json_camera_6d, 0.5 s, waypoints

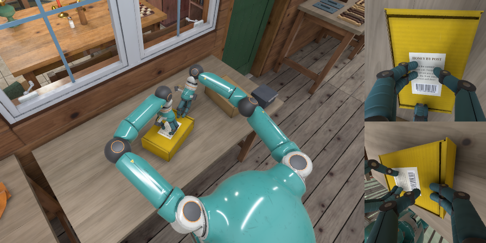R -9 -36 1175, -33 88 34, 41 -19 89, 18, tips 0 -18 146, 12 16 147, -12 17 147. L -73 38 1118, 2 65 76, -85 -38 35, 30, tips 0 25 146, 12 -23 147, -12 -23 147. Base. Camera 1006, 4 -62 -79
{"right": {"position": [-0.009, -0.036, 1.175], "rotation": [-0.849, -0.436, 0.300, 0.413, -0.192, 0.890], "gripper": 0.018, "thumb": [0.000, -0.018, 0.146], "index": [0.012, 0.016, 0.147], "middle": [-0.012, 0.017, 0.147]}, "left": {"position": [-0.073, 0.038, 1.118], "rotation": [-0.521, 0.657, -0.545, -0.853, -0.384, 0.354], "gripper": 0.030, "thumb": [0.000, 0.025, 0.146], "index": [0.012, -0.023, 0.147], "middle": [-0.012, -0.023, 0.147]}, "base": [0.000, 0.000, 0.000]}

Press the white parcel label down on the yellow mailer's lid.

{"right": {"position": [-0.010, -0.032, 1.180], "rotation": [-0.848, -0.433, 0.306, 0.417, -0.186, 0.890], "gripper": 0.025, "thumb": [0.000, -0.018, 0.146], "index": [0.012, 0.027, 0.149], "middle": [-0.012, 0.022, 0.148]}, "left": {"position": [-0.055, 0.069, 1.094], "rotation": [-0.520, 0.653, -0.550, -0.854, -0.378, 0.358], "gripper": 0.031, "thumb": [0.000, 0.025, 0.146], "index": [0.012, -0.022, 0.147], "middle": [-0.012, -0.022, 0.147]}, "base": [0.000, 0.000, 0.000]}
